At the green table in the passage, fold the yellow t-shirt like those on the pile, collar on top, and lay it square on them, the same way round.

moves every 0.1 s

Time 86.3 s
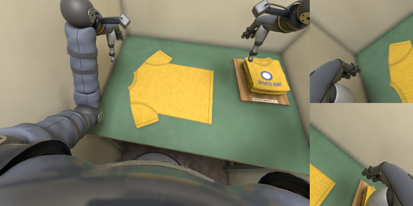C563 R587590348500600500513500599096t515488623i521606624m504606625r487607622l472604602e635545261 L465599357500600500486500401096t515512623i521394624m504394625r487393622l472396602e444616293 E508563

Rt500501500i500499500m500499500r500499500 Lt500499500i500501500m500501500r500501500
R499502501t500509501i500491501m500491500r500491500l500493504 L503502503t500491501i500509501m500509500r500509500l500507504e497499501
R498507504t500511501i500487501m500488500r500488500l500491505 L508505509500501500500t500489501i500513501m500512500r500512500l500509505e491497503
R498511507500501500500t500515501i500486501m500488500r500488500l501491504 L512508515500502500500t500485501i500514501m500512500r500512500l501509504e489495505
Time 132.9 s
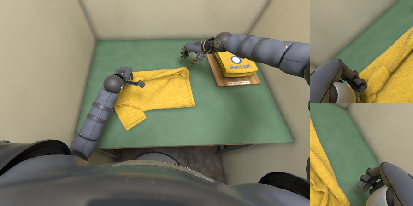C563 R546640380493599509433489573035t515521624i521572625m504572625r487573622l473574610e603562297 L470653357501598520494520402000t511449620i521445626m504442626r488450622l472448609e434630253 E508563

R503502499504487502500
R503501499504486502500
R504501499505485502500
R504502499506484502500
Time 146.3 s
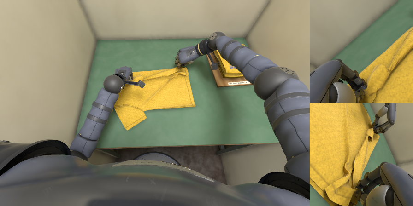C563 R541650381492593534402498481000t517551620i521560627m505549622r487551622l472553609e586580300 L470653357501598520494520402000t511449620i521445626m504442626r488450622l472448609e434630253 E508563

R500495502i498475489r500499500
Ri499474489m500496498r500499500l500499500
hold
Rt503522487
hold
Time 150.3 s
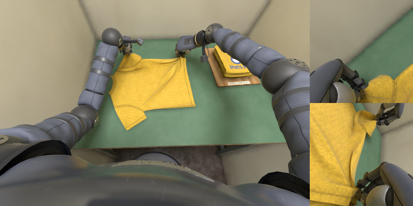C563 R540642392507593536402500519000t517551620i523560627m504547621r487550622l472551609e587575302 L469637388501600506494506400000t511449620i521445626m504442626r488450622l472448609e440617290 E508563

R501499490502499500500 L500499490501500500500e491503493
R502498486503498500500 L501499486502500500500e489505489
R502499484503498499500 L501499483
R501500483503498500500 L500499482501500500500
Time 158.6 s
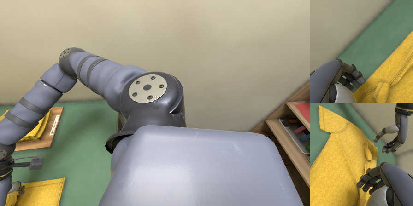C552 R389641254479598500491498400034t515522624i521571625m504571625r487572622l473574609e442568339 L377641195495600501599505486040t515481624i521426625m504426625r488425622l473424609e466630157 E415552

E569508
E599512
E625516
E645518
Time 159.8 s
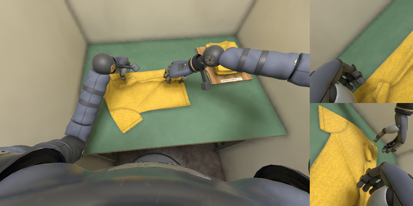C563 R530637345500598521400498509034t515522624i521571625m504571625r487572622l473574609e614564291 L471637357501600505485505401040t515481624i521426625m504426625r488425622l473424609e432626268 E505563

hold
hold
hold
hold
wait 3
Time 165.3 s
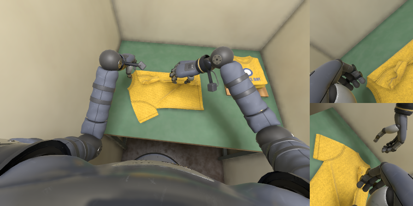C563 R534637344501598521401498513034t515522624i521571625m504571625r487572622l473574609e598611269 L475637359502600505481505402040t515481624i521426625m504426625r488425622l473423609e446628271 E507563

R502501501 B482499534
B491500515
R503502503 L504501503 B492500501
B482500497
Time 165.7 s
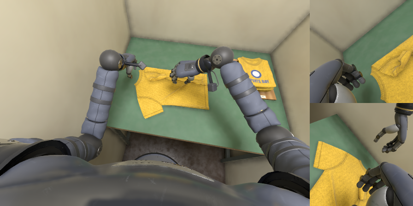C564 R534638344501598520401498513034t515522624i521571625m504571625r487572622l473574609e596611269 L476638358501600504481505402040t515481624i521426625m504426625r488425622l473423609e444628267 E507563

B467500498
B455500500
B447500501
B441500501
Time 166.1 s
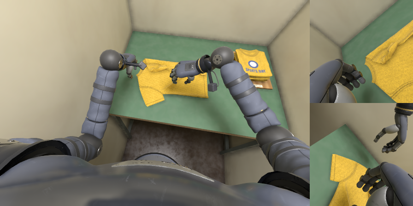C563 R534637344501598521401498513034t515522624i521571625m504571625r487572622l473574609e597611273 L476637359501600505481505402040t515481624i521426625m504426625r488425622l473423609e445628272 E507563

B439500501
B441500500
B446500500
B454500500
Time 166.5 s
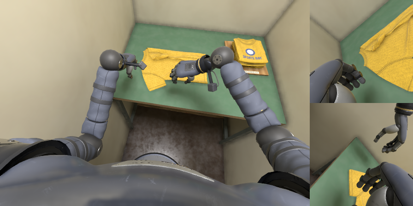C563 R534637344501598521401498513034t515522624i521571625m504571625r487572622l473574609e597611272 L476637359501600505481505402040t515481624i521426625m504426625r488425622l473423609e445628271 E507563

B466500501
B479500501
B492500499
L500503504 B501500491
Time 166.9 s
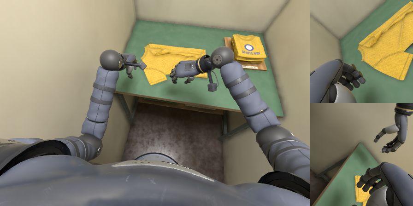C563 R534637344501598521401498513034t515522624i521571625m504571625r487572622l473574609e596611270 L476637359501600505481505402040t515481624i521426625m504426625r488425622l473423609e444628268 E507563

B505500477
R501500500 L501500500 B507500461
R502499498 L502499499 B509499448
L503499499 B511499438
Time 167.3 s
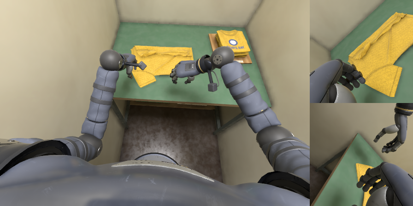C563 R534637344501598521401498513034t515522624i521571625m504571625r487572622l473574609e595611271 L476637359501600505481505402040t515481624i521426625m504426625r488425622l473423609e443628266 E507563

R502501500 L502500501 B513499432
R501501501500501500500 L501500501 B514499429
B513499429
B512499433
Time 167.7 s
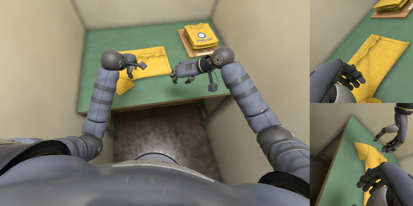C563 R535637344501598521401498514034t515522624i521571625m504571625r487572622l473574609e595611270 L476637358501600504481505402040t515481624i521426625m504426625r488425622l473423609e443628265 E507563

B511499441
B509499451
B507499464
R498500500 L498500500 B504500478
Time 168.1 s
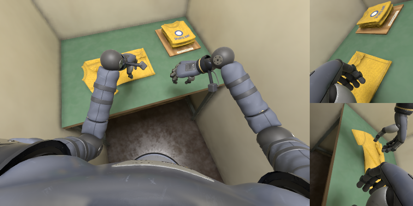C563 R534637344501598521401498514034t515522624i521571625m504571625r487572622l473574609e596611269 L476637358501600505481505402040t515481624i521426625m504426625r488425622l473423609e444628267 E507563

B503500492
R498499499500499500500 L497500499 B510500499
L498500499 B524500501
B538500501
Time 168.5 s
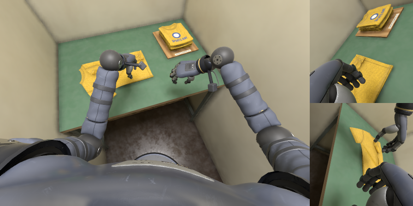C563 R534637345501598522401498513034t515522624i521571625m504571625r487572622l473574609e597611269 L476637359501600505481506402040t515481624i521426625m504426625r488425622l473423609e444628268 E507563

B549500501
B556500500
B559500500
B557500500
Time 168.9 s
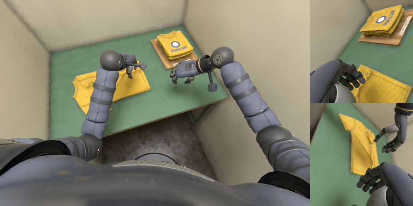C563 R534638344501598521401498513034t515522624i521571625m504571625r487572622l473574609e596611268 L475637358501600505481505402040t515481624i521426625m504426625r488425622l473423609e444628267 E507563

B551500499
B541500499
B528500499
B513500500
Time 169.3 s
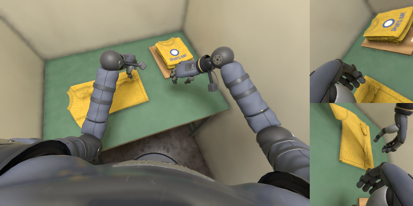C564 R534638343501598520401498513034t515522624i521571625m504571625r487572622l473574609e596611266 L475638358501600504481504402040t515481624i521426625m504426625r488425622l473423609e444628265 E507563

B504500507
B504500522
R498499499 B510500539
L498502503 B515500553
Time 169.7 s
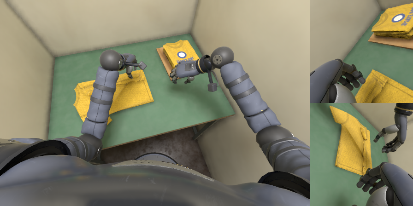C563 R534637345501598521401498513034t515522624i521571625m504571625r487572622l473574609e597611268 L475637359501600505481505402040t515481624i521426625m504426625r488425622l473423609e445628269 E507563

B517501562
L498501502 B517501565
R498498498 B516501560
R499498497 B513500550
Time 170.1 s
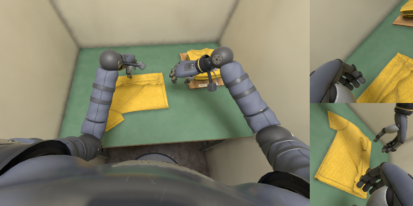C563 R534637344501598521401498513034t515522624i521571625m504571625r487572622l473574609e597611267 L475637358501600505481505402040t515481624i521426625m504426625r488425622l473423609e445628268 E507563

B510500536
L502500500 B505500518
R502500499
R502499498 L502499498
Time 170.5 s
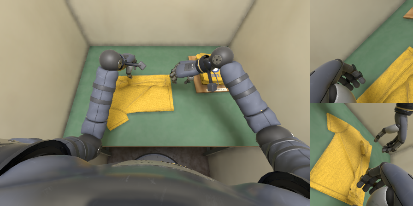C564 R534638344501598521401498513034t515522624i521571625m504571625r487572622l473574609e596611268 L475637358501600504481505402040t515481624i521426625m504426625r488425622l473423609e444628267 E507563

hold
hold
hold
hold
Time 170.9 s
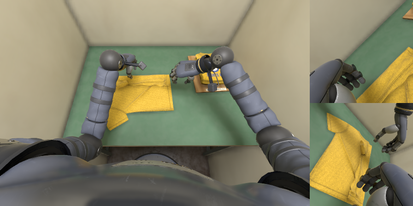C563 R534637344501598521401498513034t515522624i521571625m504571625r487572622l473574609e596611269 L475637358501600505481505402040t515481624i521426625m504426625r488425622l473423609e444628267 E507563

hold
hold
R498502496t500501500i500499500m500499500r500499500l500499500 L494502490500498500500t500498500r500501500l500501500e489501493
R495504494500499500500 L489505481500496500500t501493499i500502500m500501500e476502485
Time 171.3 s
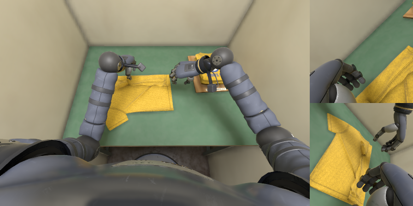C563 R533638343501598521401498513033t515522624i521571625m504571625r487571622l473573609e596611268 L474638356501600505483505401039t515480624i521426625m504426625r488426622l473424609e442628266 E507563

R494506492500498500500 L485506475500496500500t500499500e467501480
R493507490500498500500 L484506472500495500500t500497500i500501500r500501500e471501476
R493508490499498500500 L483508469500494500500t500503500
R493509490499498500500 L483509468499494500500t500502500
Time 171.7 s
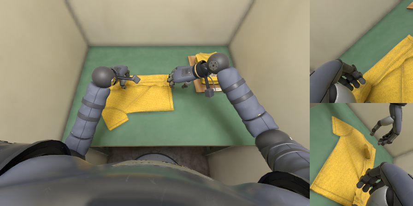C563 R531641339500598520400498510032t515523624i521570625m504570625r487571622l473573609e596613267 L467641343501600505491505400036t515478624i521427625m504427625r488427622l473424609e431629255 E507563

R493510489500498500500 L482510468499493500500
R493511488500498500500 L481512468500492500500
R493512489499497500500 L481513467500492500500
R493513489499497500500 L482513468499492500500
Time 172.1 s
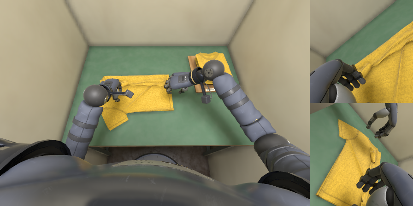C563 R527646334499598519400498506032t515523624i521570625m504570625r487571622l473573609e595615264 L459646329501600505503505400037t515479624i521427625m504427625r488427622l473424609e427629237 E507563

R493514490500497500500 L483514470499492500500
R494515491500497500500 L484515472500492501500
R495515491499498500500 L486515474500492501500
R495515492499498500500 L487516476499492500500
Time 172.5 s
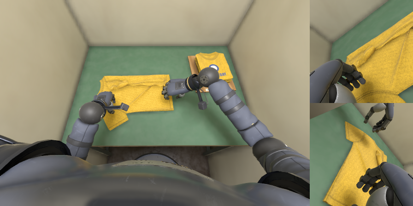C563 R525653330499598519400498502032t515523624i521570625m504570625r487571622l473573609e594617261 L452653317500600504515504401037t515479624i521427625m504427625r488427622l473424609e426625220 E507563

R495516493499497500500 L489516479499492500500
R495515494 L490515482500492500500e496490478
R496514495500498500500 L492515485500493500500e489490485
R497514495500498500500 L493514487500494500500e495492487
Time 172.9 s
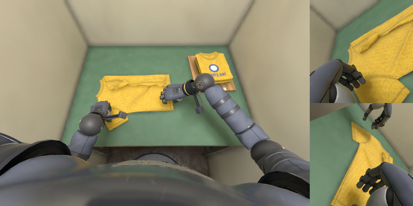C563 R523659328498598518400499499032t515523624i521570625m504570625r487571622l473573609e593618259 L448659309499600504526504404037t515479624i521427625m504427625r488427622l473424609e425621210 E507563

R498513496500498500500 L495513489499494500500e503495489
R498512497500498500500 L496512492499494501500e500496493
R499511498499498500500 L498511494500495501500e495496496
R499509498 L498509495500496500500e495497498
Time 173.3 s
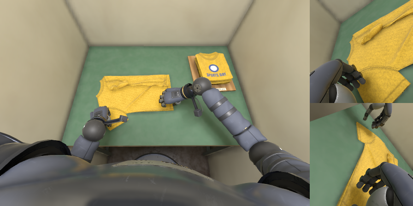C563 R522665326498599517400499496032t515523624i521570625m504570625r487571622l473573609e592619258 L446665306499600503534504406037t515479624i521427625m504427625r488427622l473424609e424619206 E507563

L498505497e497499499
hold
R501500500
hold
